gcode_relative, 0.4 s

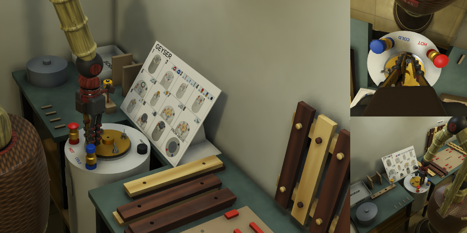R 360 59 66, -1 0 -100, -38 92 0, 15. Base. Camera 5 -1181 986, 40 75 -54, 90 -43 7

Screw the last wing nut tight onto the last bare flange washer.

G91 G1 X-0.5 Y0.6 Z4.4 A0.0 B0.0 C0.0 S33.6
